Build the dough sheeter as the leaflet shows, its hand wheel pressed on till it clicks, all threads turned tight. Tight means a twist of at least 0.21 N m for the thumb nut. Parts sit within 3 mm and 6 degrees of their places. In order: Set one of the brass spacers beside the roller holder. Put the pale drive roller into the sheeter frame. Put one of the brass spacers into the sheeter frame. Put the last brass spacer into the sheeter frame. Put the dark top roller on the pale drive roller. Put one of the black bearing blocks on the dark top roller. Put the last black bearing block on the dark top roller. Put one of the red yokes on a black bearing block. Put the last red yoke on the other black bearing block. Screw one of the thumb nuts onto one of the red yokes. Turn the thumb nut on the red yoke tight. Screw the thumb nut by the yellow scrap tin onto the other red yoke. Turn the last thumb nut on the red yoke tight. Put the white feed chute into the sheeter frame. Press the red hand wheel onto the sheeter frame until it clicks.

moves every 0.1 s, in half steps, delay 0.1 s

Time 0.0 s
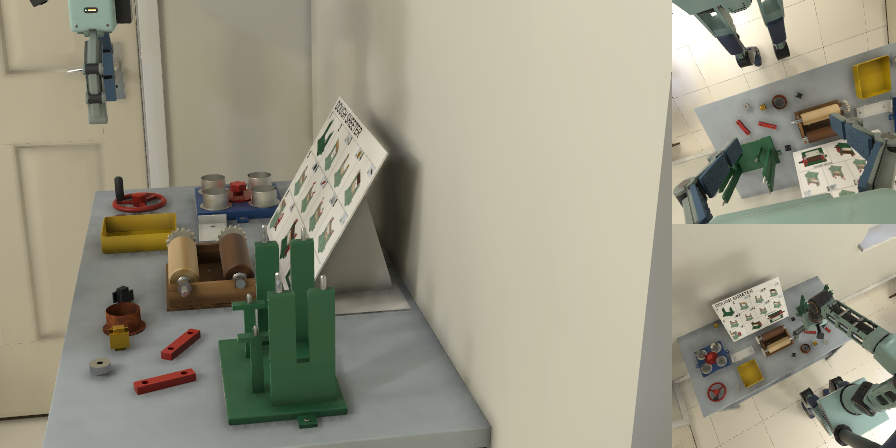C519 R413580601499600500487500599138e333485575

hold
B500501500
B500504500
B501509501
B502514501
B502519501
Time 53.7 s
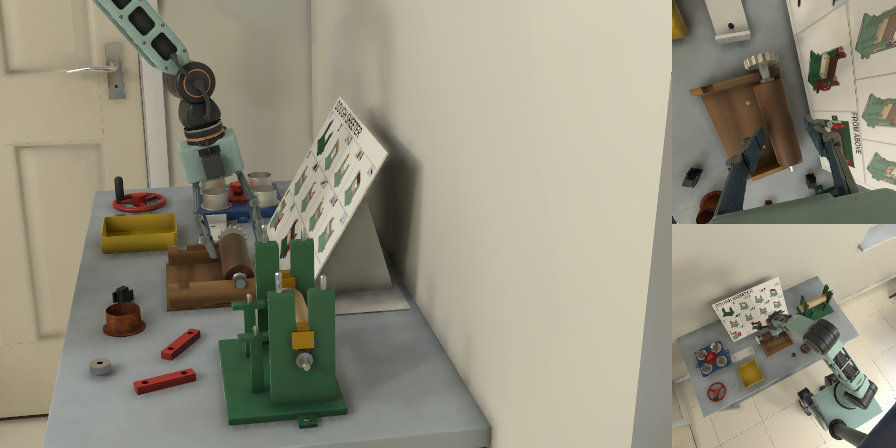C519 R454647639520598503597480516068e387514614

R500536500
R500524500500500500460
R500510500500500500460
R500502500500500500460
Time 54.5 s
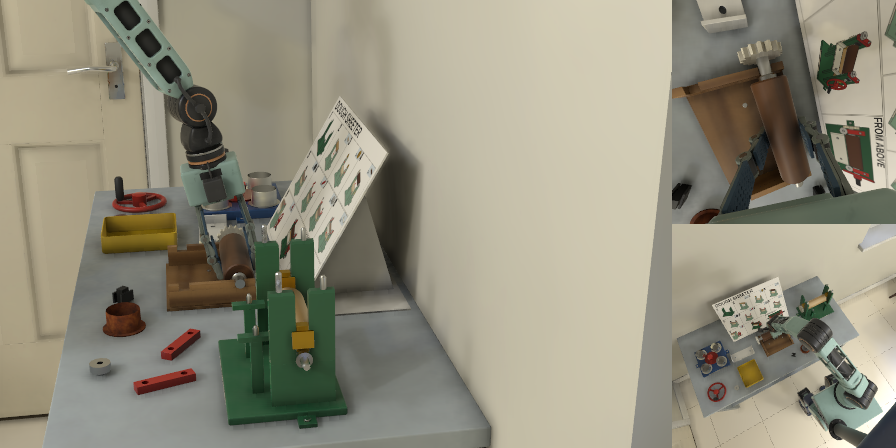C519 R454654639520598503597480516048e389517616

R500482500500500500490
R499460498
R502424493
R504396486
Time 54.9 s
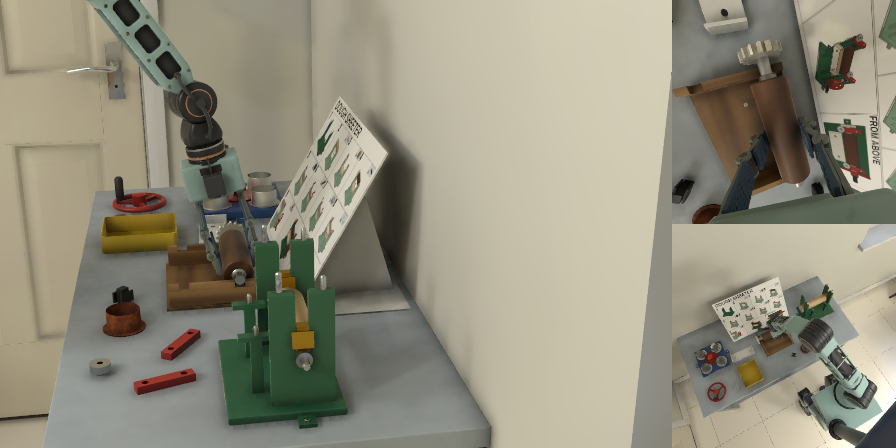C519 R454649639520598503597480516048e386512613

R511384469
R516390451
R522396432
R525402422
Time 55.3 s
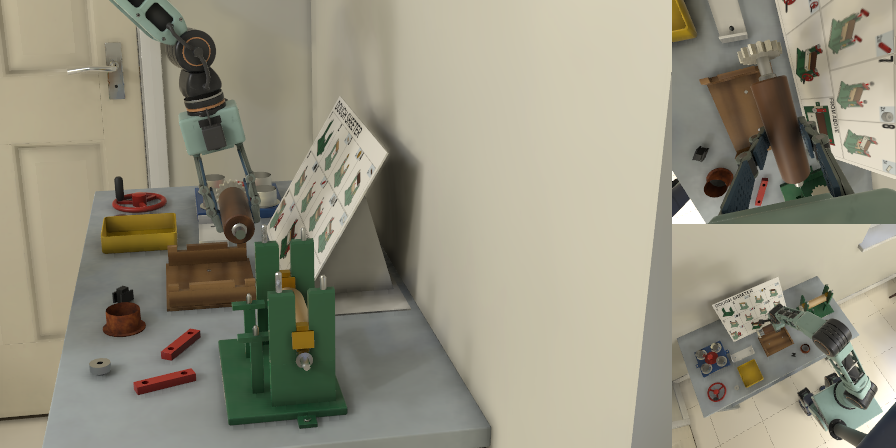C519 R457626631520598504597480516048e377501603

R528406417e479470442
R529408415
R528414411499500498500
R529420409
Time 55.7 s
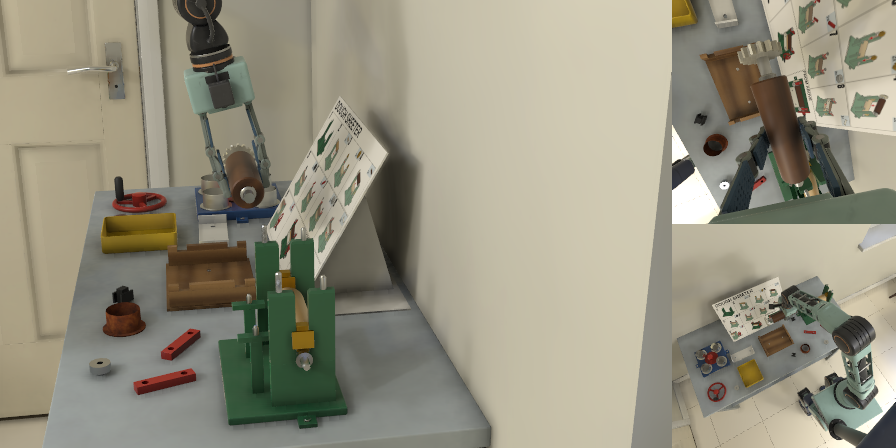C519 R463606613520598504597480516048e373496591

R531438402
R538454391
R537480385
R538496383
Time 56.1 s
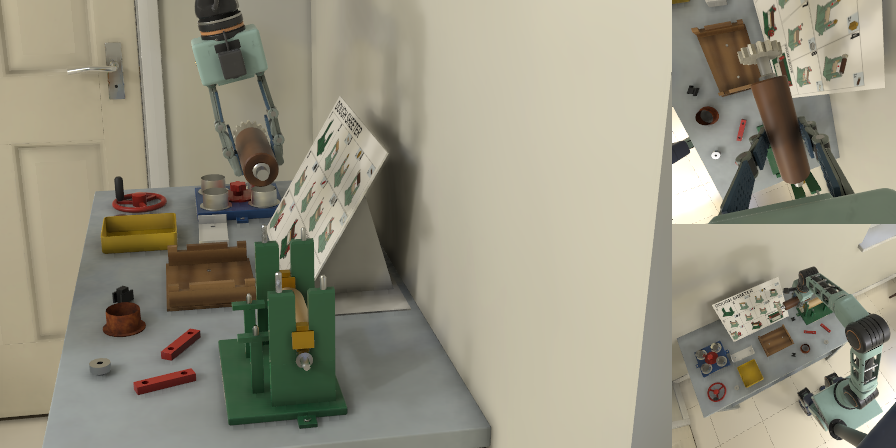C519 R471595591520598504596479517048e375495583

R536512383
R536522390
R531530400
R527532414
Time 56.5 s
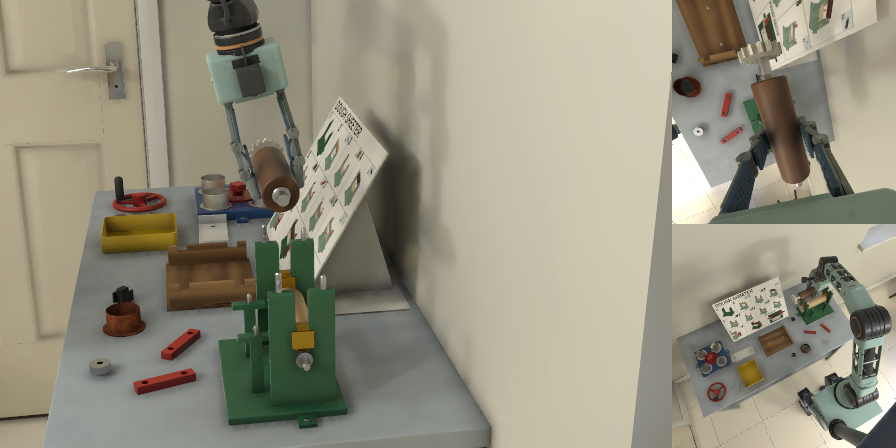C519 R479599567520598504596479516048e384501575

R518536444
R509538470
R503534489498500501500
R501528496
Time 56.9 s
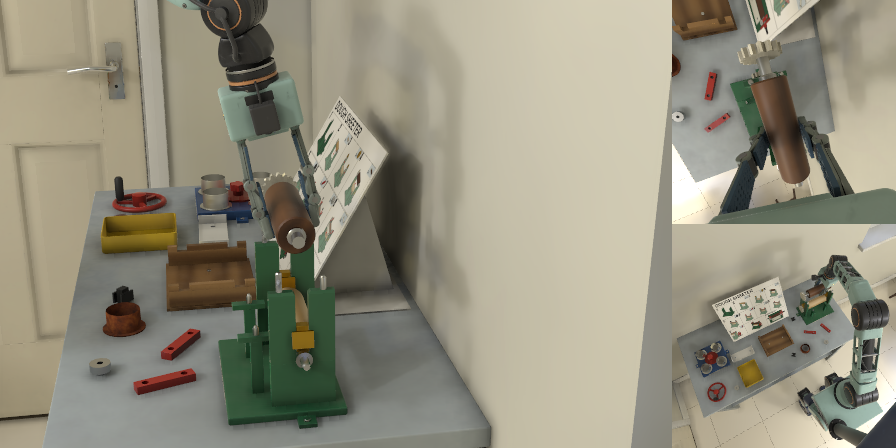C519 R482607556520598504596479516048e389505572

R500514500
hold
R498496501
hold
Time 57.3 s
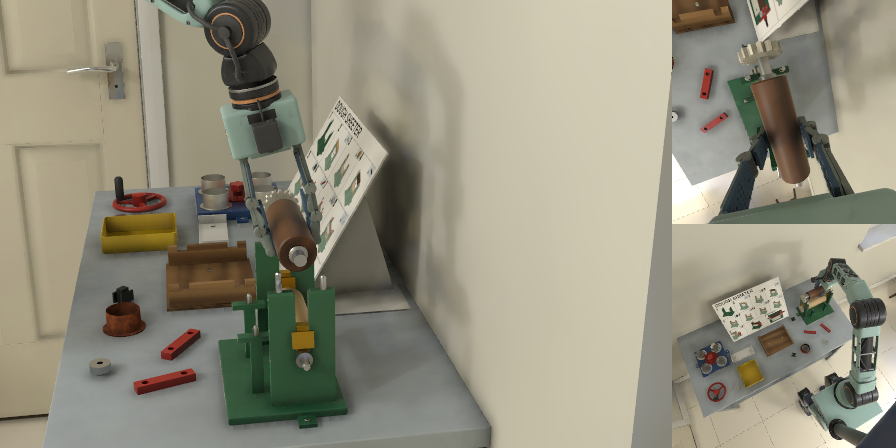C519 R483611555520598503597480517048e390506572

hold
R500510500
R500524500
R500534500502500499500
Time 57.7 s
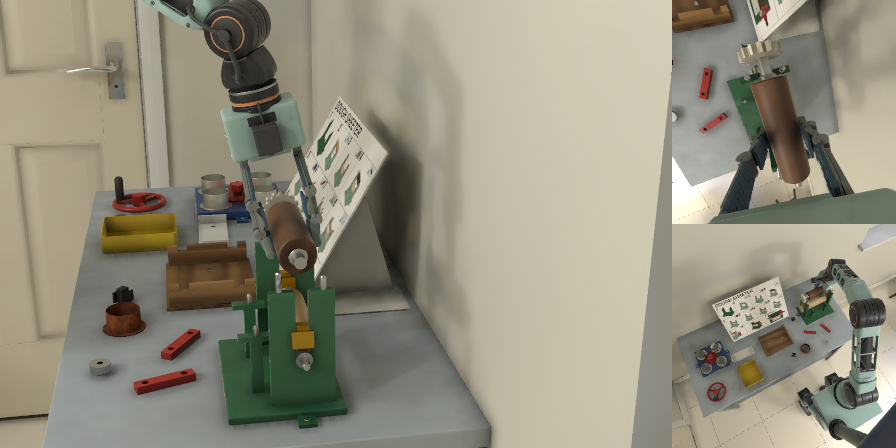C519 R483614555520598503597480517048e392507572

R502530499
R499524498
R500518500
R500520500
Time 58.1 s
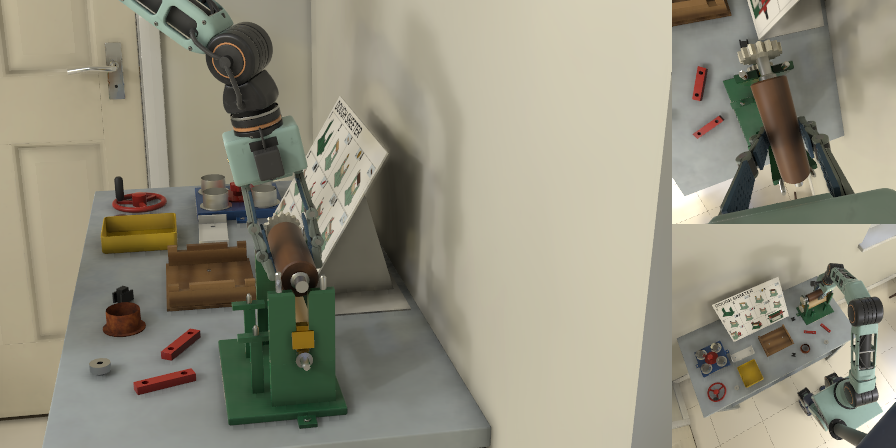C519 R483620555520598504596479516048e394509571

R498526501
R498536501
R500538500
R498530501
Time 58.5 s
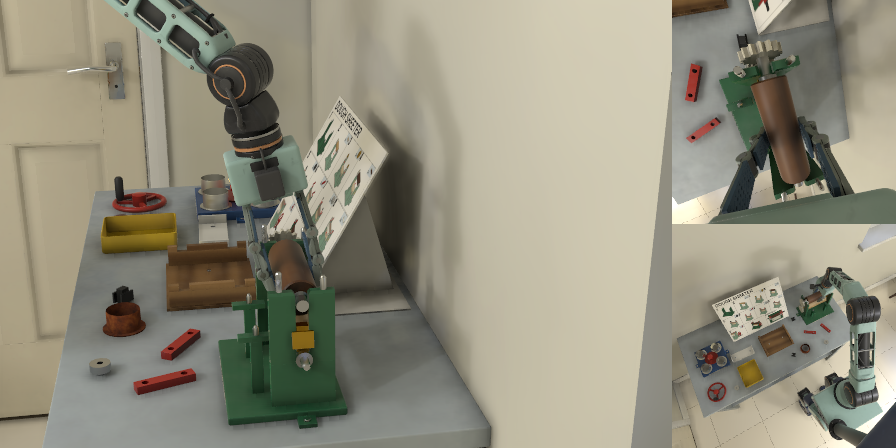C519 R483628555520598504597480516048e397512570

R498518501
hold
hold
hold
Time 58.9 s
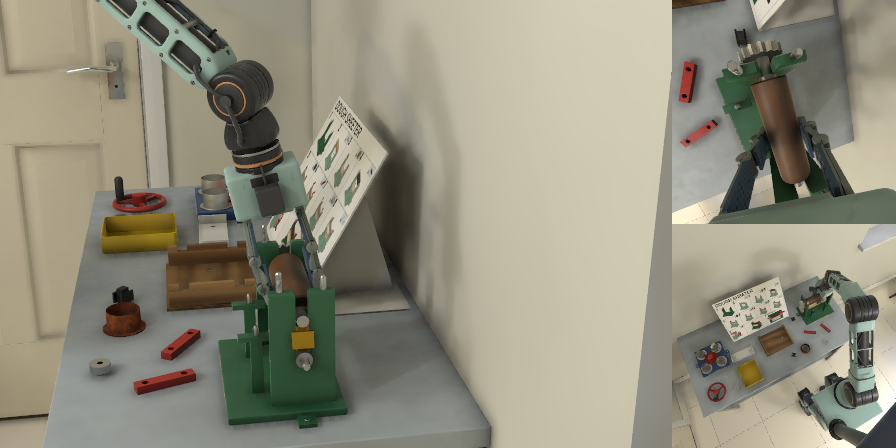C519 R483631555520598504596479516048e398513570

R500500500500500500516
hold
R498500501
hold
